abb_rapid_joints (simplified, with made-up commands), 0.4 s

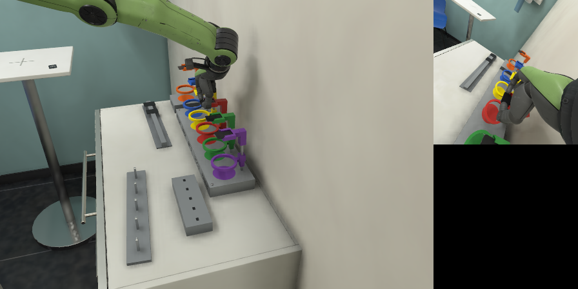R joints -54 72 24 68 74, 97 -727 147, 0 5 -100, 100 0 0, 14, tips 18 25 107, 18 66 108, 6 44 64, -10 42 57. Torso joints 883. Base. Camera -786 -500 602, 80 -24 -54, -29 -96 0
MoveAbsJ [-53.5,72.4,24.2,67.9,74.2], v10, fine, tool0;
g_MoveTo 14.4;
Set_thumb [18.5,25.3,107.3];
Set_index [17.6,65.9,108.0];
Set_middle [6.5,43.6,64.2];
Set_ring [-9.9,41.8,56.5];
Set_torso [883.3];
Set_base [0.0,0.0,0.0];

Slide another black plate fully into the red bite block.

MoveAbsJ [-53.9,72.4,24.6,68.8,75.1], v20, fine, tool0;
g_MoveTo 0.0;
Set_thumb [17.9,28.3,106.4];
Set_index [17.5,62.9,107.0];
Set_middle [6.5,44.3,63.0];
Set_ring [-9.9,42.4,56.0];
